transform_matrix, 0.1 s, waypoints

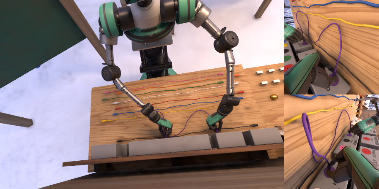R 655 9 49, 78 -8 -62, -5 98 -19, 3, tips 15 33 124, 16 57 126, 6 45 64, -10 43 57, -21 41 51. L 654 308 47, 71 20 -67, 9 92 37, 4, tips 16 -31 125, 17 -56 127, 6 -45 63, -10 -43 56, -22 -42 51. Base. Camera 750 26 1021, -37 -14 -92, 8 98 -18
right matrix: -0.627 -0.047 0.777 0.655 -0.176 0.981 -0.082 0.009 -0.759 -0.188 -0.624 0.049; gripper: 0.003; thumb: 0.015 0.033 0.124; index: 0.016 0.057 0.126; middle: 0.006 0.045 0.064; ring: -0.010 0.043 0.057; little: -0.021 0.041 0.051
left matrix: -0.695 0.094 0.713 0.654 0.329 0.923 0.199 0.308 -0.640 0.372 -0.672 0.047; gripper: 0.004; thumb: 0.016 -0.031 0.125; index: 0.017 -0.056 0.127; middle: 0.006 -0.045 0.063; ring: -0.010 -0.043 0.056; little: -0.022 -0.042 0.051
base: 0.000 0.000 0.000

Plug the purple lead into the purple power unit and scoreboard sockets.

right matrix: -0.627 -0.047 0.777 0.655 -0.175 0.981 -0.083 0.008 -0.759 -0.188 -0.623 0.049; gripper: 0.000; thumb: 0.017 0.042 0.121; index: 0.018 0.048 0.123; ring: -0.010 0.043 0.056; little: -0.021 0.041 0.052
left matrix: -0.695 0.093 0.713 0.655 0.328 0.923 0.199 0.308 -0.640 0.372 -0.672 0.046; gripper: 0.000; thumb: 0.018 -0.042 0.122; index: 0.018 -0.046 0.123; ring: -0.011 -0.042 0.057; little: -0.022 -0.041 0.052
